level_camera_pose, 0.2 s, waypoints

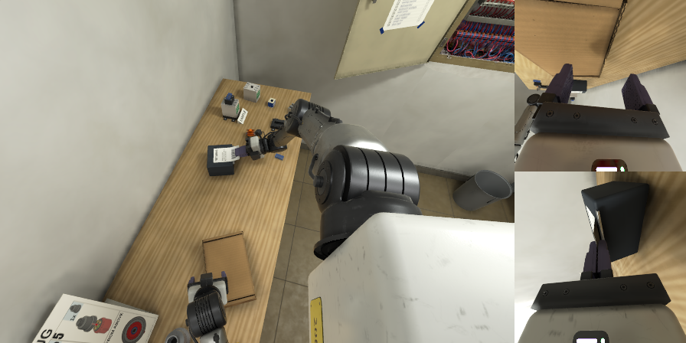R -81 809 617, -95 30 -7, 30 95 2, 0. L -146 770 103, -19 85 50, -98 -10 -19, 80. Base. Head -85 57. Camera 896, 0 84 54, 100 0 0
R480702404405530493530595502000 L464693276481585550402490481080 B500500500 E500500

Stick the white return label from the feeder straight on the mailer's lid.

R479698404405530493530595502000 L462692277482585550402480499040
